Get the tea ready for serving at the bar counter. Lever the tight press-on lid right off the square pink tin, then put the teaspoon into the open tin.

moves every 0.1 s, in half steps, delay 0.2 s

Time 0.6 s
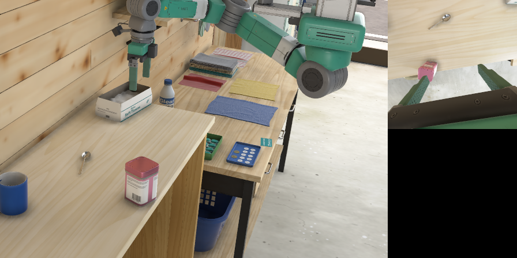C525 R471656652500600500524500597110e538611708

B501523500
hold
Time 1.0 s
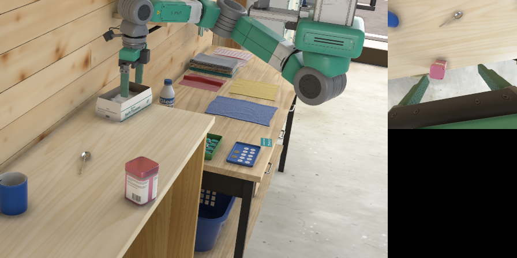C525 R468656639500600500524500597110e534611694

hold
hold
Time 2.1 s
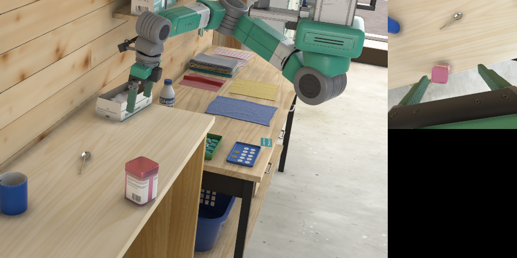C525 R474664630484598509533497594110e536609695

R547552436515518532500
R546550437514518530500
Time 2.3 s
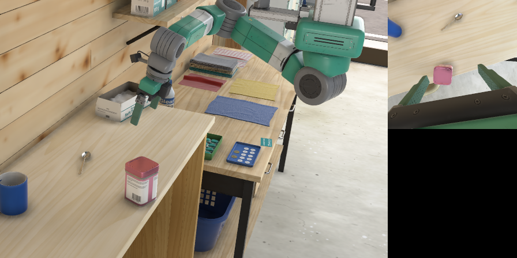C525 R479670623474595516539496592110e533611692

R547552436514518530500
R548552437514516530500
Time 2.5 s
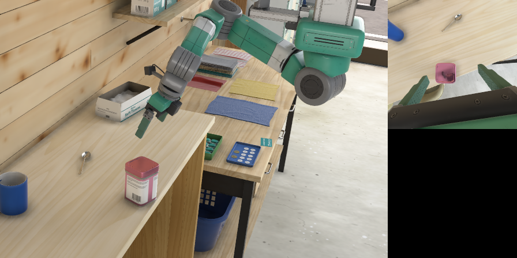C525 R484676616464590524546495589110e529610685

R545546443513516529500
R541540450513514526500e474516385
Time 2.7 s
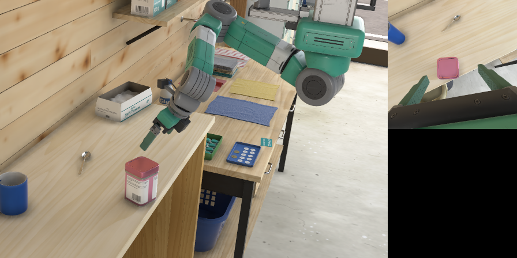C525 R489682609456584531553496585110e524610674

R529528463509510519500e486512413
R517516477505506512500e494508443
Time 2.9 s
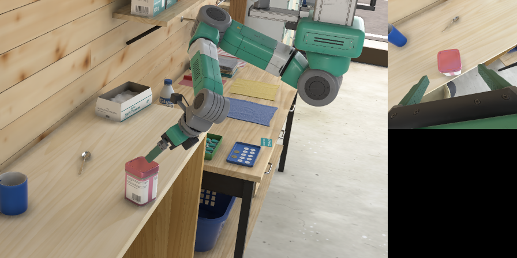C525 R494687603449577538558498582110e520612662

R508508490e498504474
Re500500492
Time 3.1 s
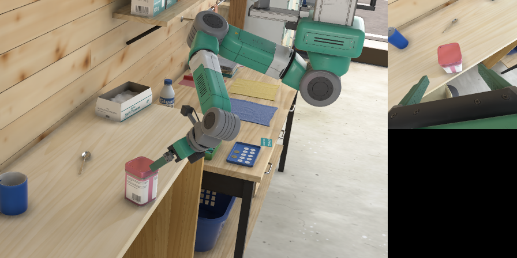C525 R497690598445571543561499579110e518614652

R500500500500500500500
hold
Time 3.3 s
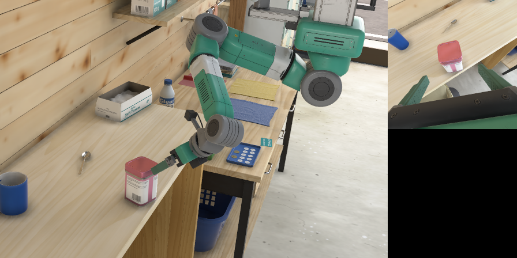C525 R498691597444569545562500578110e518614649

R499502501
R494510505504500504500
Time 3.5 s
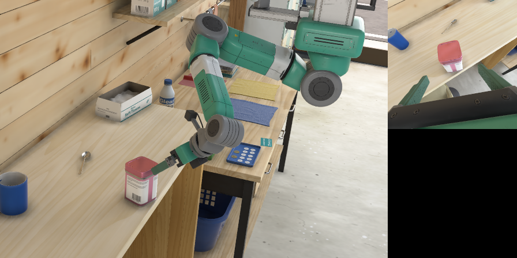C525 R498691597444569545562500578110e518614648

R487522509509500510500
R477538516515500519500
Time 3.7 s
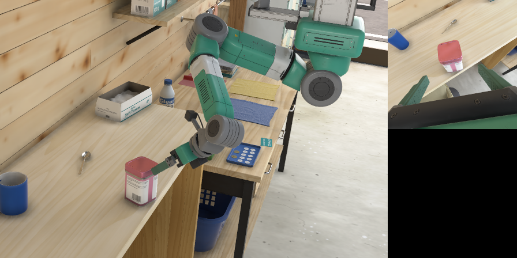C525 R498692597444569545562500578110e518614648

R468550524519500526500
R465556527521500529500
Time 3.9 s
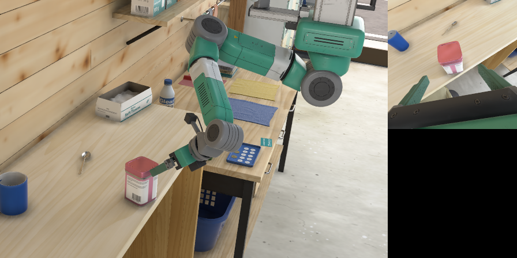C525 R497694598441566547562500578110e518615646

R463556525523500528500
R465548524520498525500
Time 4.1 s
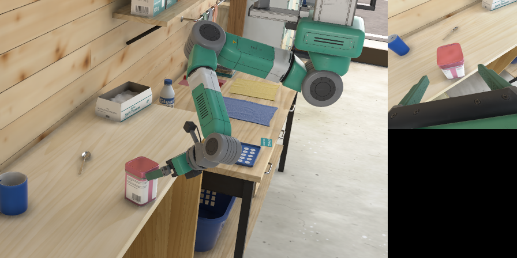C525 R494699601436557551563500578110e517619642

R466536525516498521500
R472520523511500515500
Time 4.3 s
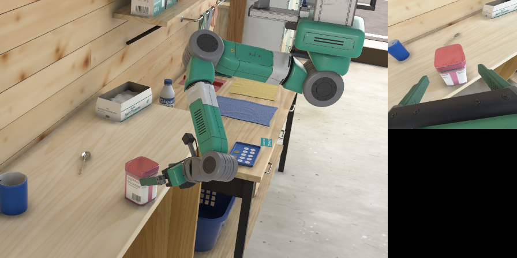C525 R490705604431545556563500578110e516625637

R478508517507500510500
R487504509
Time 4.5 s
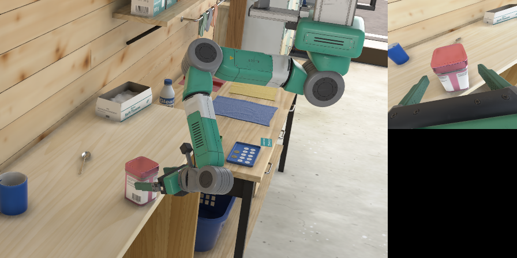C525 R486709606427536558562500578110e516629634

R496502504
hold
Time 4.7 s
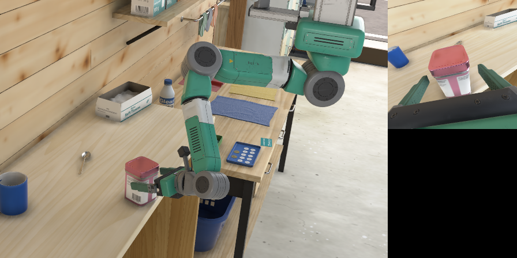C525 R484710608426531559562500578110e516630633

hold
R500496500
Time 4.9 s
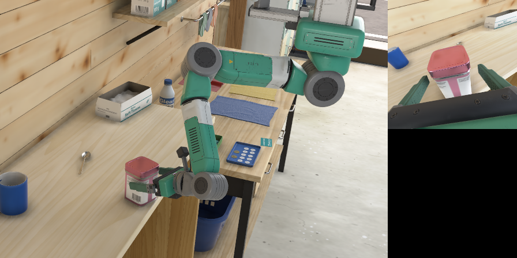C525 R483711609426531559562500578110e516630634

R500496500500500500460
R500498500500500500460
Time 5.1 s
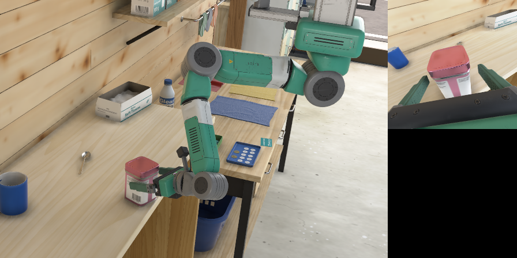C525 R483710609426531559562500578110e516630634

R500500500500500500460
R500500500500500500460
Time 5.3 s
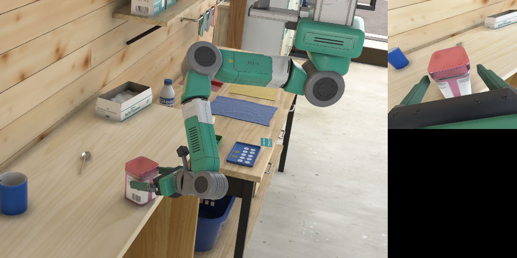C525 R483710609426531559562500578095e516630634

R500500500500500500490
R500500500500500500490
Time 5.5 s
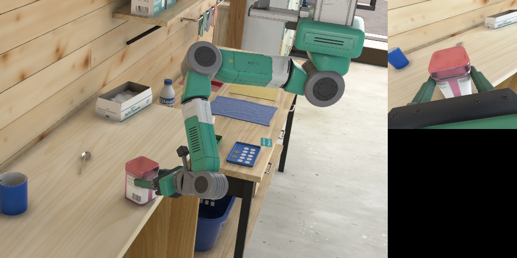C525 R483710609426531559562500578073e516630634

R500500500499500499490
R500500500492500491500
R500500500485500481500
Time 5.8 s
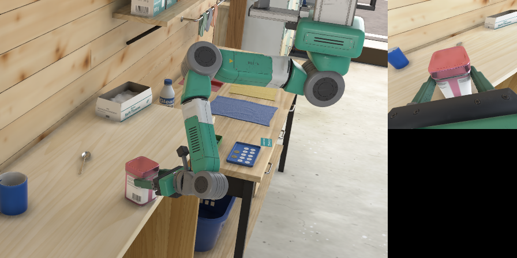C525 R483710609426531559562500578073e516630634

R500502500480500475500
R501504501479500473500e500478557
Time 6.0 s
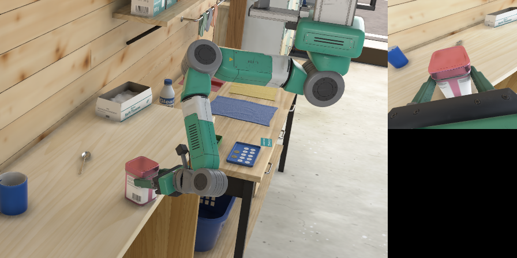C525 R483710609427536558562500578073e516629635

R503506500479500471500
R503506500479500471500
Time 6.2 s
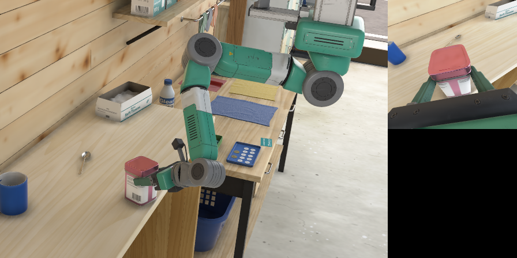C525 R483710609431546555562500578073e515626640

R501506501477500469500
R501506501479500471528
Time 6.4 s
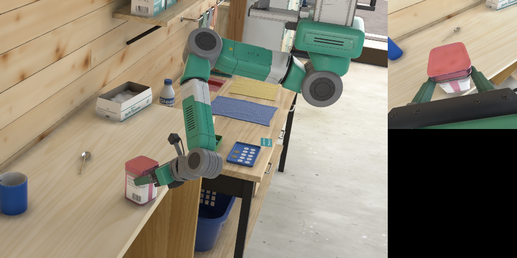C525 R483710609436557551562500578074e516624646

R501506501485500481500
hold
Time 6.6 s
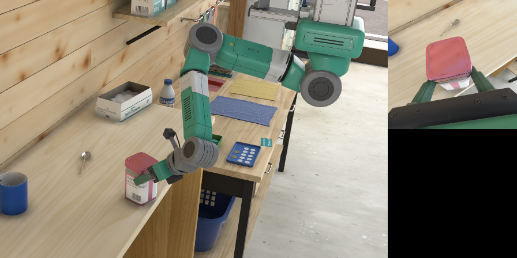C525 R483710609442566547562500578074e516622651

hold
R500500500499500499500
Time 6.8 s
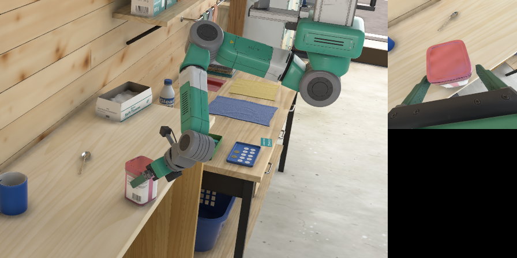C525 R483710609445571544562500578102e517621655

R496494501496500496500
R493484504492500491500
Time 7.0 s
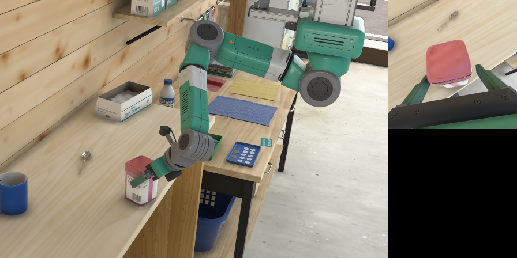C525 R483710609446572543562500578102e517621656

R488474511485500481500
R485468513481500474500
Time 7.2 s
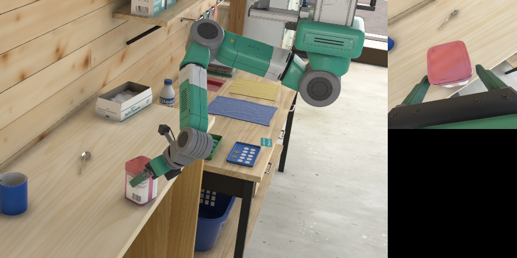C525 R483709609447574542562500578102e517620657

R484470512484500479500
R488478508488500487500
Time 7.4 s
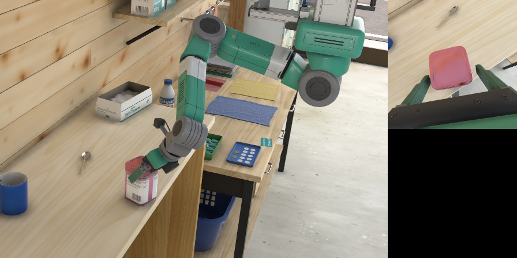C525 R481706610453580537562500578102e519618662

R496490504493500493500
hold
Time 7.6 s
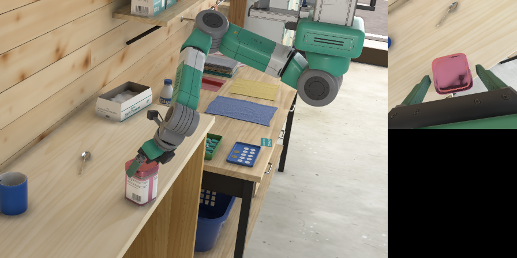C525 R480703611459585533562500578102e520616668

hold
R499500501500500500460
